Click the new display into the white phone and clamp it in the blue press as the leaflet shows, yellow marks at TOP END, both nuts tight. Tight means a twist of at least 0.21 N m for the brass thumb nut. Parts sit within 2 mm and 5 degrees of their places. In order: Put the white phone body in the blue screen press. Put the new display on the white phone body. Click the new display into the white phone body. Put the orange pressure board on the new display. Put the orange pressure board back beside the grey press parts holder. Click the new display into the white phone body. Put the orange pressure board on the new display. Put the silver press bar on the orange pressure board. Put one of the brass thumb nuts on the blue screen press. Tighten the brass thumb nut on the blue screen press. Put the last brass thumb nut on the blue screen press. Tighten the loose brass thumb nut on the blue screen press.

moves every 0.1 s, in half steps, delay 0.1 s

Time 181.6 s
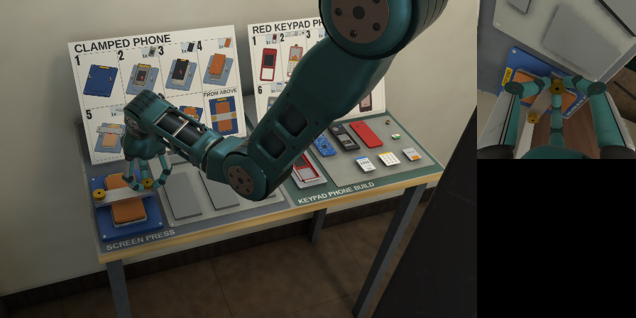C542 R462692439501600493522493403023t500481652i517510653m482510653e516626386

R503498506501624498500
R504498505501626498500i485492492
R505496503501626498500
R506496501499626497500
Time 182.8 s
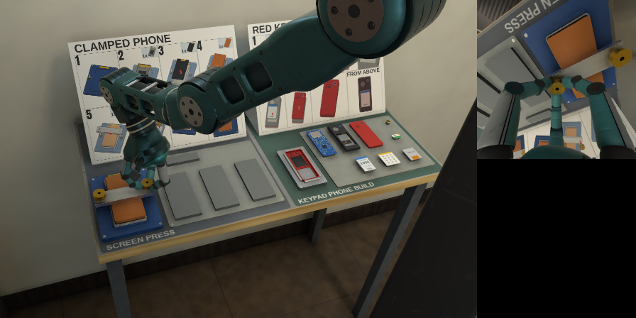C542 R462692438496600507435492576022t500482651i517510653m483510653e500609406

R497498494498626503500i484493492m516492492
R497498494498626503500i484493492m516492492
R494496494498626503500i484493492m517492492
R493498496498626503500i484493492m517492491
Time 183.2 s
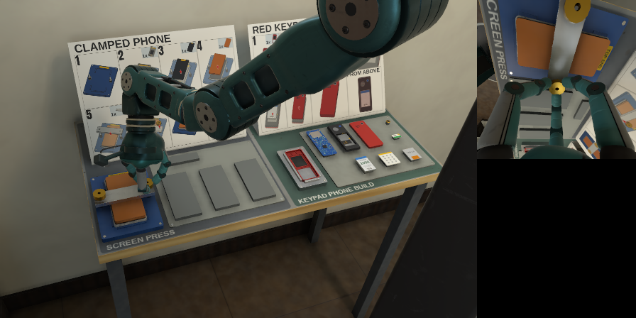C542 R462692438502600508519491598022t500482651i517510653m483510653e509616403

R492498498498626503500i484493492m516493492
R491496499500626504500i484493492m516493492
R493496500500626504500i484494492m516493492
R492498502501624503500i483494492m517493492
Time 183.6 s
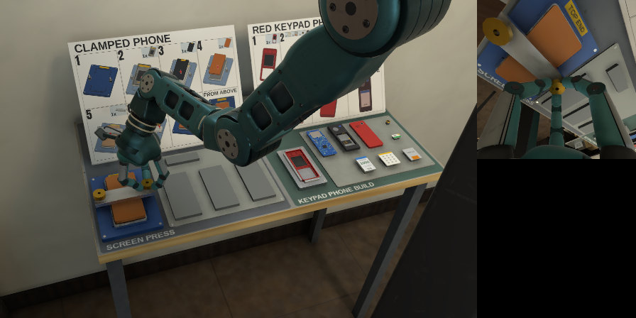C542 R462692438508600503588492547022t500482651i517510653m483510653e517623395

R494498503501622503500i483494492m517493491
R496498502502616504500t500507497i484494492m517493492
R499498502503592502500i484494492m517493491
R500500500503564502500i483494492m517493492
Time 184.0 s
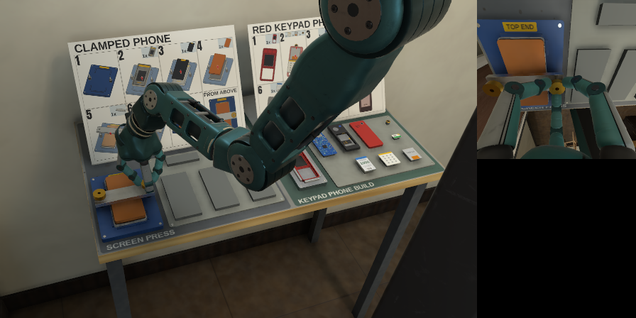C542 R462693439507600496594492466022t500481651i517510653m483510653e521627388

R500500500503534502500i483494492m517493492
R500498500502514501500i484494492m516493492
Ri484494492m516493492
Ri483494492m517493492
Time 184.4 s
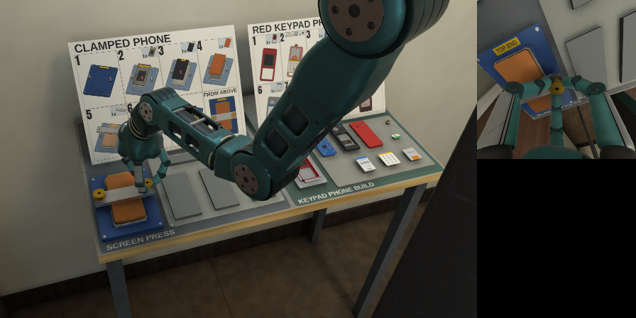C542 R462692439506600496584493446022t500481652i517510653m483510653e521627386

Rt500507497i486495493m514494493
R500500500500496500500t500503499i494498498m506498498
R500500500500492500500t500499500i501500500m499500500
R498498499500482500500
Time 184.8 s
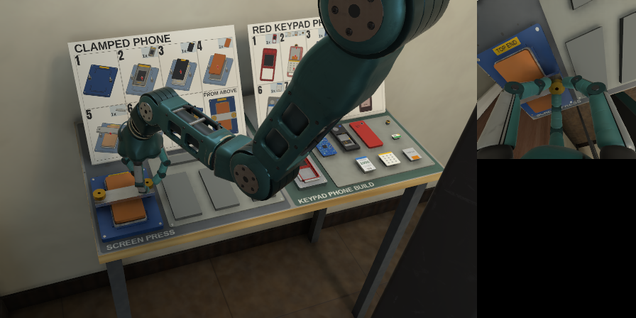C542 R462692439506600496585493448023t500480652i518510653m482510653e521627387

R498498499500468500500t500498500i501501500m499501500
R496498500500444500500t500498500i501501500m498501500
R496496500500420500500t500496500i503502499m496502500
R494496499500398500500t500497500
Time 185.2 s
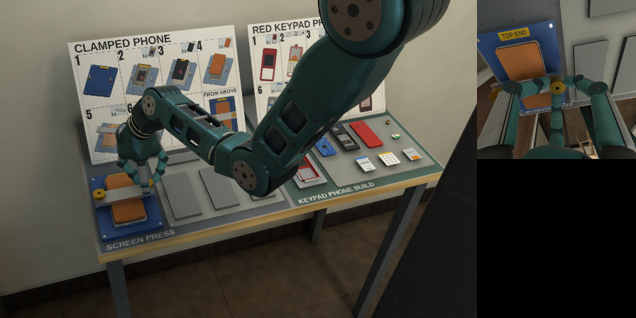C542 R461692438507600499598493483029t500478652i520512653m480511653e520626389

R496496495500384500500
R498498496499378502500i502501500
R502500497499376502500t500499500
R504500498498376499500
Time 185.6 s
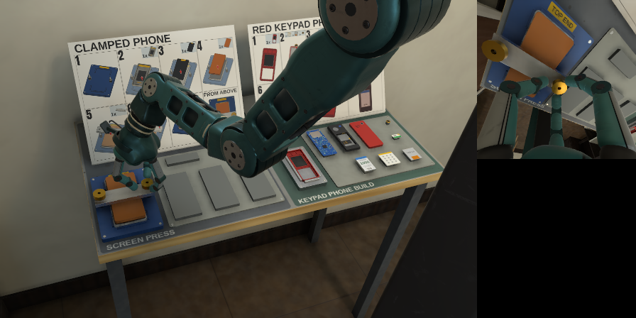C542 R461692438505600505578493563034t500476652i523513652m478513653e515622397

R505500496498376499500
R505498499500378500500
R507500500500376500500
R507498500501376498500
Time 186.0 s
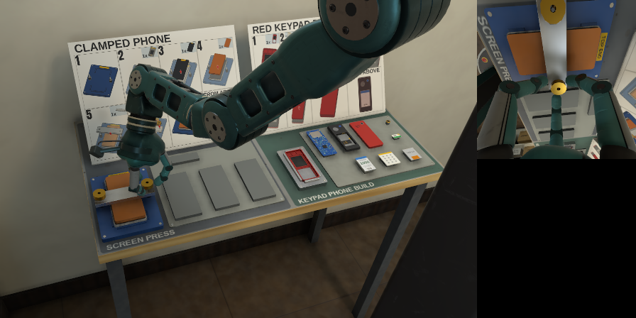C542 R462692437499600508501492600035t500475652i523513652m478513653e506614405

R506498501501376498500
R505500503501378498500t500499501
R504500505501378498500
R504500505502376497500
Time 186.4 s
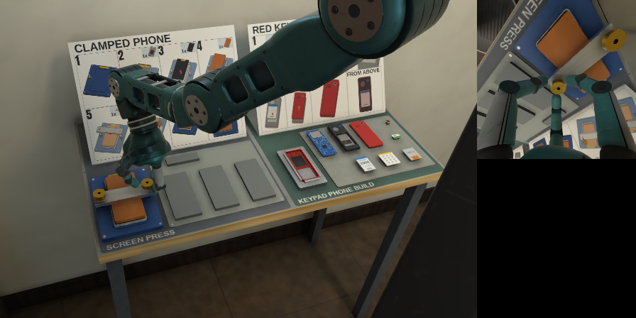C542 R463692438493600504424492565035t500474653i523513652m478513653e499610405

R501498505501376498500
R501500505503376499500
R500500507503376499500
R499502506503376499500
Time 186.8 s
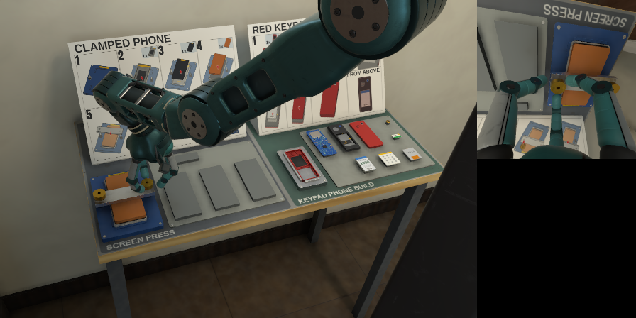C542 R463692439493600498402492483035t500474653i523513652m478513653e501614398

R496500507502376501500
R495500504502376501500
R495500504502376501500
R495500501502376501500
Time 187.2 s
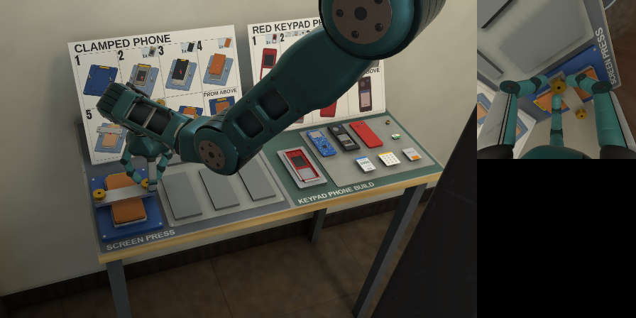C542 R462691440496600493442492419035t500474653i523513652m478513653e506620392

R495500501502376501500
R494502499501378503500
R495502497501382503500
R498502496502404504500
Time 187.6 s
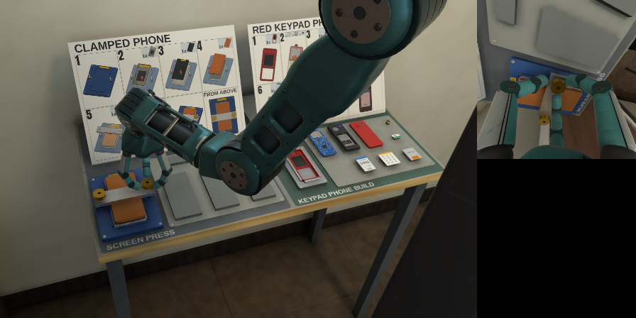C542 R462692439504600493535492407035t500474653i523513652m478513653e517626386

R501504494502432504500
R503504495501462503500
hold
hold
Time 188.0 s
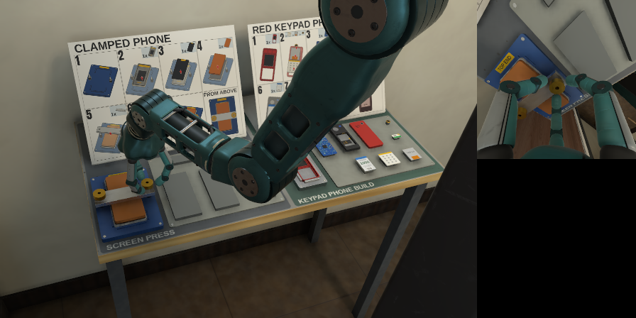C542 R462692439504600495563494423035t500474653i523513652m478513653e521628385

hold
R501502498498502499500t500505500i497498500m504497500
R501502498498504499500t500506500i496497500m505497500
R500502500500508500500t500506500m505497500
R500500500500512500500t500506500i495497500m506497500
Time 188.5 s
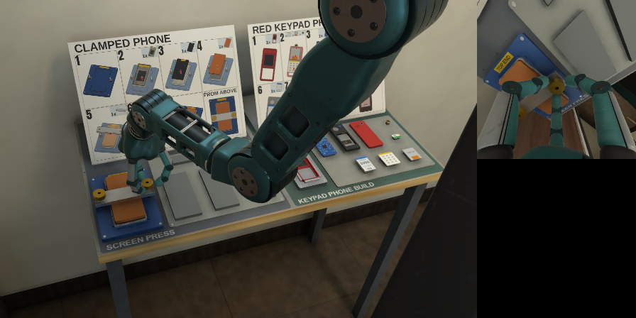C542 R462692438504600494562493422028t500478653i520512653m481511653e520627385

R500500500500520500500t500501499i495497500m506497499
R501500503500530500500t500503499i499499500m503498499
R500500504500548500500t500507497i494496497m507496496
R500498504500568500500t500511496i490494494m512493493
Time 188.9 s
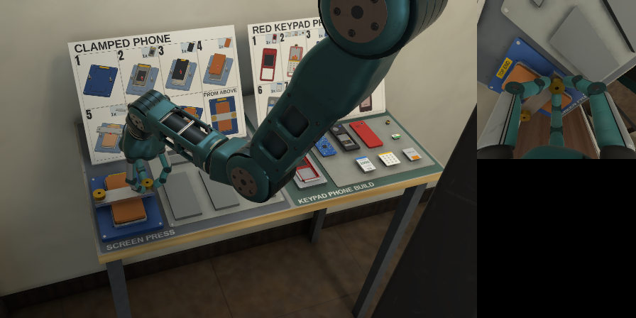C542 R462692439503600494547493412024t500480653i518511653m483510654e519627385

R501498505500594500500t500509496
R503498506501614498500t500509496
R506496506501624498500t500510496i489494495m514492493
R507496504501626498500t500510495i487493493m515491491
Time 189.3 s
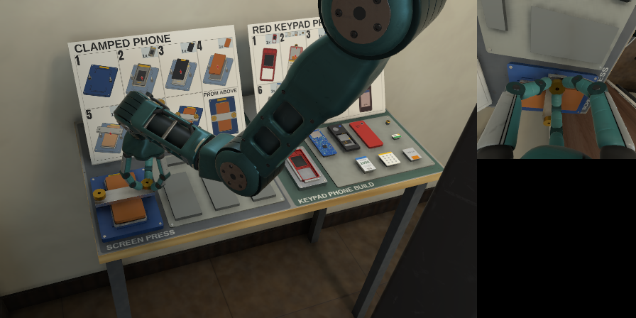C542 R462693439498600493480493402022t500482652i518510652m483510653e512624388

R506498501500626500500t500511495i487492493m516490491
R507496500498626499500
R508496498498626499500m515491492
R506496497498626499500
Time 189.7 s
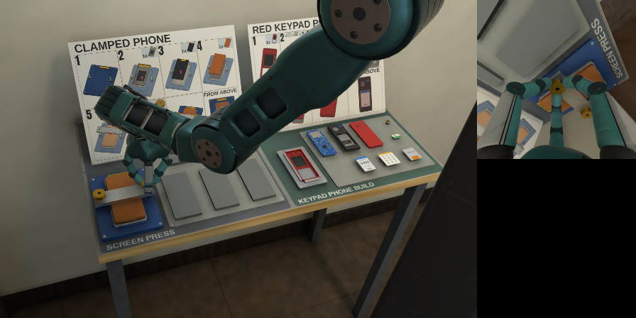C542 R462693439493600497417492445022t500482652i518510652m483510653e504618394

R506496494498626499500
R504496493497626501500
R502496492496626500500
R501496491495626501500
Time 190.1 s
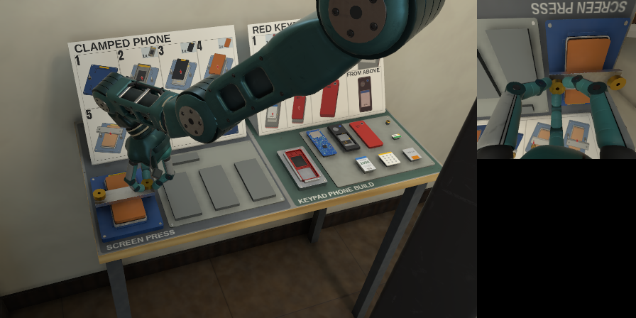C542 R462693438493600505409492540022t500482652i518510652m483510653e498609404

R501496491496628502500
R498496492497626501500
R495498493497626501500
R494498494498626503500t500510496i485493493m516491492
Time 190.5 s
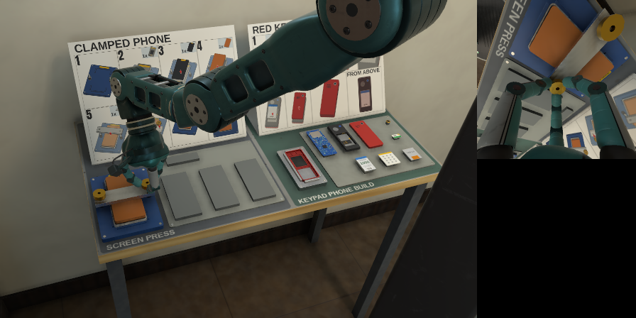C542 R462693438500600508474492596022t500482652i518510652m483510653e503612406

R494496494500626504500i485493493
R493496496500626504500i485493493
R492498498500628504500i485493492m516492491
R491498499500628504500i485493492
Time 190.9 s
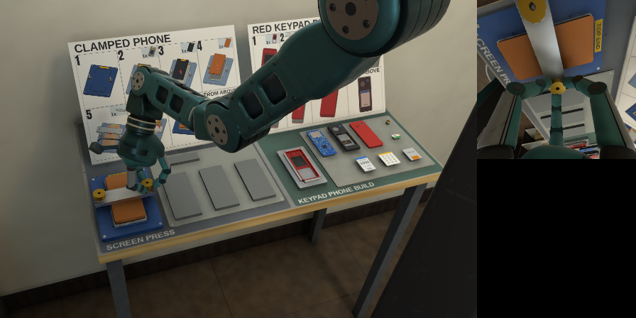C542 R462693438506600506559491581022t500482652i518510652m483510653e513620399

R492496502500626504500i485493492m516492491
R492496502502624504500i485493493m516492492
R494498503502622504500i485494493m516492492
R495498504502618504500i485494492m516492491
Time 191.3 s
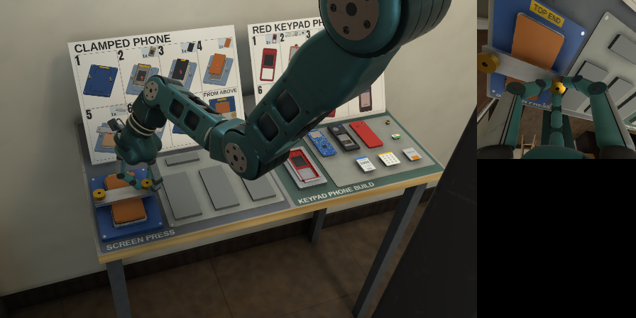C542 R462693438509600500599491505022t500482653i518510652m483510653e519626391

R499498502502594504500i485494492m516492491
R502498501502564504500i485494492m516492491
R503500499503534502500i485494493m516492492
R501500498502514501500i485494493m516492492
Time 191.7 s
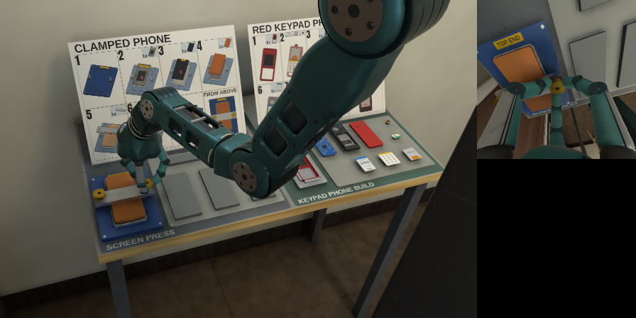C542 R462693439506600496586493449022t500482653i517510652m484509653e521627386

Ri486494493m516492492
Ri485494493m516492492
Rt500509496i487495494m514493493
R500498500500496500500t500504499i495498498m506497498
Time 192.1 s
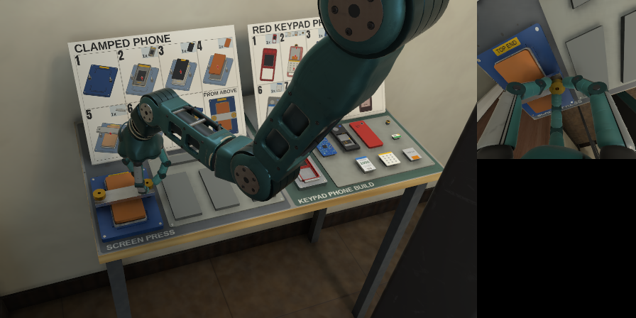C542 R462693439505600496584494446022t500482653i518510652m484509653e522628386

R500498500500492500500t500499500i501500500m499500500
R500498500500482500500t500499500
R497498501500468500500t500498500i501501500m499501500
R497496501501444498500t500498500i502501500m498501500
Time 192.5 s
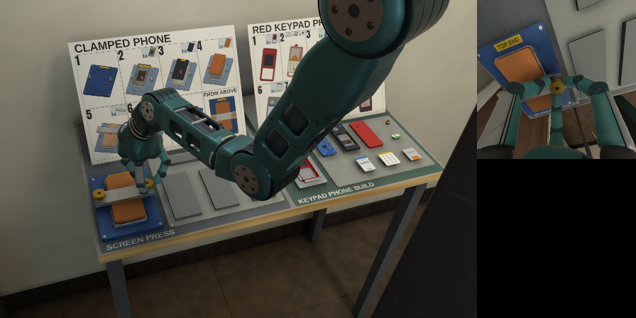C542 R462693438506600497590494457026t500479653i519511653m482510653e521627387

R496496500501420498500t500495499i504502499m496502499
R495496497500398500500t500495499i505503499m495503499
R496496495500384500500i503502500m496502499
R499498497500378500500i500500501m498501500
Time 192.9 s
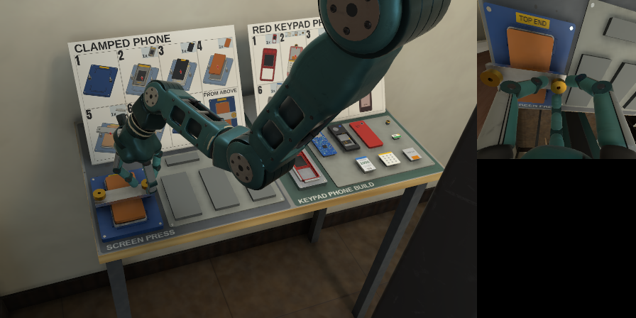C542 R461692438507600503597493523036t500474652i524514652m478513652e519625392

R502500497498376499500
R504500498498376499500
R504498498498376499500
R505498499498376499500
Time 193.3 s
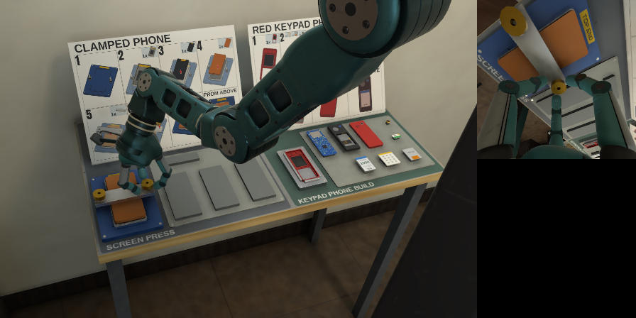C542 R461692437503600507543492590036t500474652i523513653m477513652e511618401

R505498499498376499500
R507500500500378500500
R506500501501378498500
R506500501501376498500
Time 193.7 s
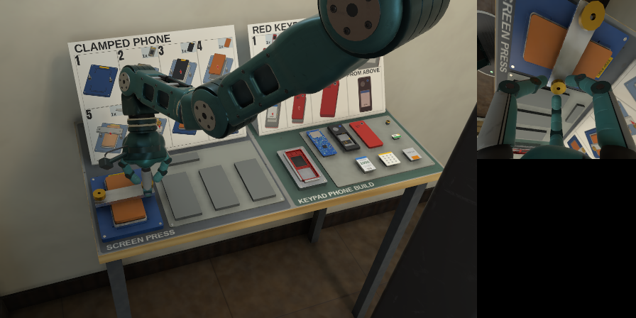C542 R463692437496600507459492591036t500474652i522513653m477513652e502611406

R502498504501376498500
R504500505501376498500
R503498506501376498500
R501500505503376499500
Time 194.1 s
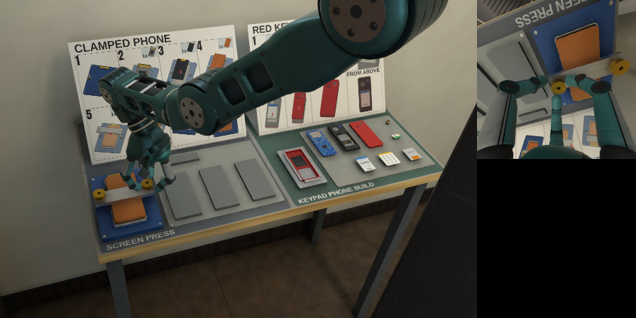C542 R463692438493600501404493526035t500474652i522513653m477513652e499611402

R499500506503376499500
R499502506503376499500
R496500507502376501500
R495500504502376501500
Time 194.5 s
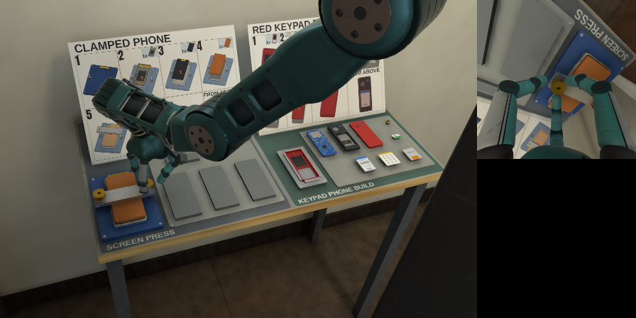C542 R463692439494600495419492442035t500474652i522513653m477513652e504618394

R494500503502376501500
R494500503502376501500
R495500501502376501500
R494500499501380503500
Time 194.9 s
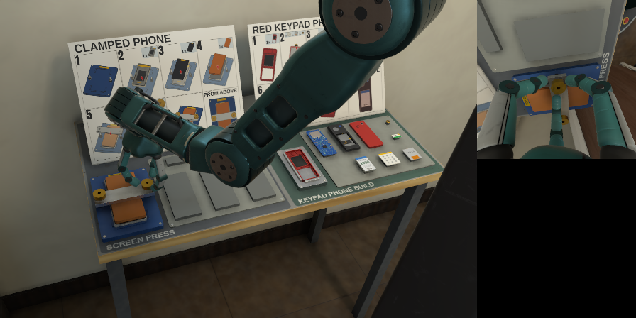C542 R462692440501600492493492401035t500474652i522513653m477513652e513625388

R495502497501384503500
R498502496502404504500
R500504496501432503500
R503504495501462503500
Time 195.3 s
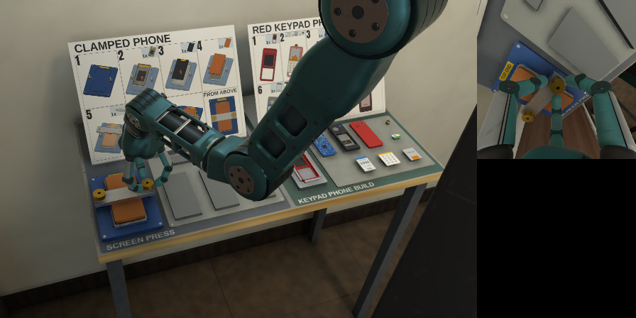C542 R462692439505600495557493418035t500474652i522513653m477513652e520627385

R501502498499484502500
R501502498500496500500
hold
Ri499499500
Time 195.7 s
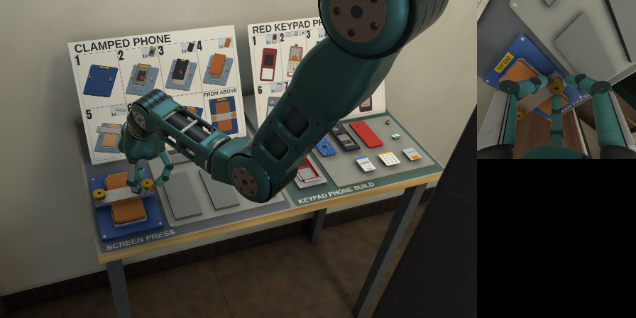C542 R462693439505600495563493423035t500474652i522513653m477513652e521628385

R500500500499502502500t500504500i495497500m504498500
R500500500499504502500
R500500500500506500500t500504500i495497500m504498500
R500500500500510500500t500504500i495497499m504497500
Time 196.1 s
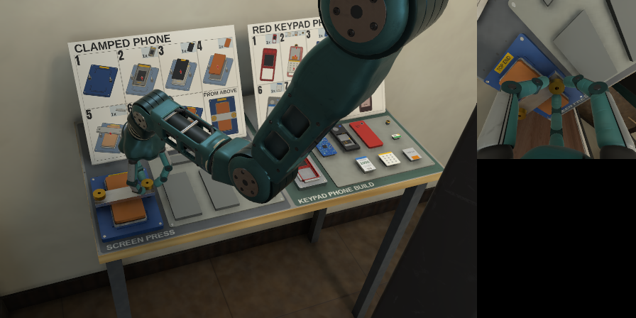C542 R462693439504600495561493421027t500478652i519511653m480511652e521628385

R500500500500516500500t500504500i499500499m504498500
R497500501500524500500t500505500m504497500
R499500502500540500500t500503499i494496498m504498498
R500500504500560500500t500506497i488493495m509495495
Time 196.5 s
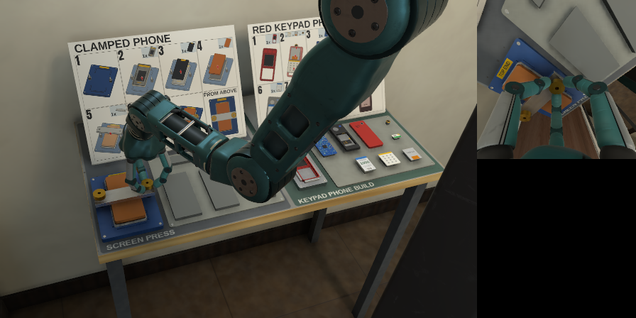C542 R462693439503600494546493412024t500481653i519511653m482510653e519627385

R501498505498584499500i486492494m510495494
R503498506498608499500i488493494
R503498506501622498500t500506497i487493494m511494494
R504496505501626498500t500507496i486492493m513493493
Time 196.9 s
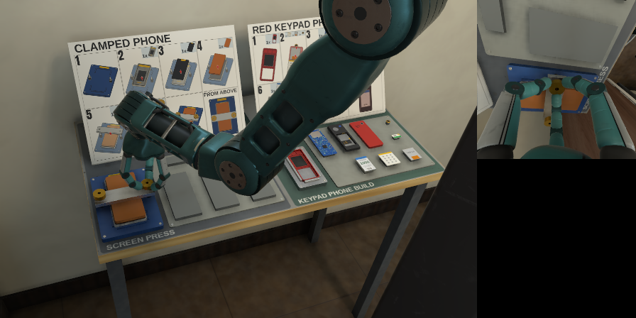C542 R462693439498600492478492403022t500482652i517510653m482510652e513624388

R505496503501626498500t500508496i485492492m515492492
R506496501501626498500i485492492m515492492
R505496499501626498500i485492492m515493493
R505496499498626499500t500507497m515493493
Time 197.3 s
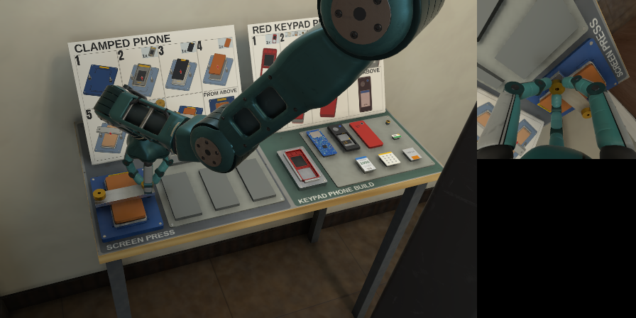C542 R462693439493600498410493456022t500482651i517510653m482510652e503617395

R506496497498626499500i485492493m515493493
R505496496498626499500
R504496493497626501500i485492493m515493493
R502496492497626501500i484492492m515493493
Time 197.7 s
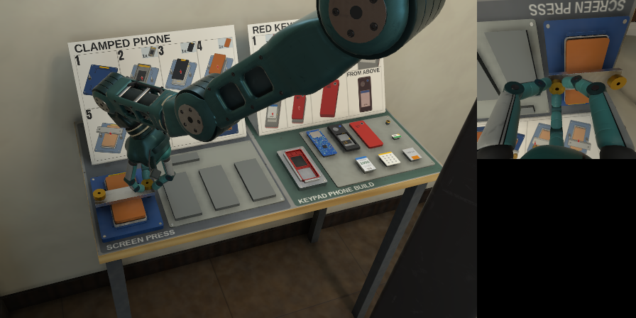C542 R462693438493600505410492542022t500482651i517510653m482510652e498610403

R502496492497626501500i484492492m515493492
R500498493496626502500i484492492m515493492
R498498492496626502500i485493492m515493492
R497496494496628502500i485493492m515493492
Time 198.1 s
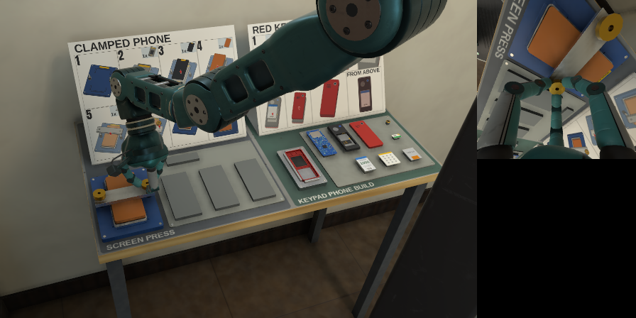C542 R462693438499600508476491597022t500482651i517510653m482510652e503611406

R494498494496628502500i484493492m515493492
R494498494498626503500i484493492m515494492
R493496496499626502500i484493492m515494492
R492496498500626504500i484493492m515494492
